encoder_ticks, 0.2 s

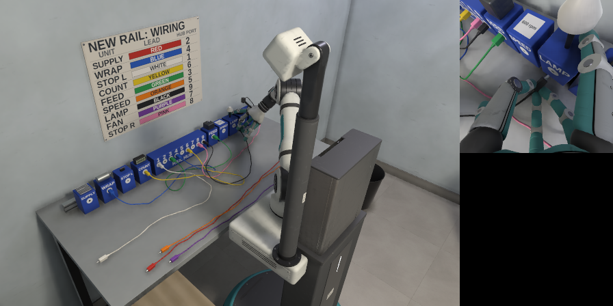R joints 47 47 75 46 73 40, 611 -344 56, 44 54 -72, -14 -75 -65, 10, tips 0 -13 147, 99 -32 140, 8 10 147, -7 11 146, -98 -32 140. Torso joints 543. Base. Camera -408 811 969, 57 -60 -57, -72 -69 1
2587,2588,2896,2572,2875,2500,10,0,-13,147,99,-32,140,8,10,147,-7,11,146,-98,-32,140,543,0,0,2048

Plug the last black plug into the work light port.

2587,2589,2899,2577,2871,2492,0,0,-10,146,102,-33,138,6,7,145,-7,10,145,-102,-33,138,543,0,0,2048
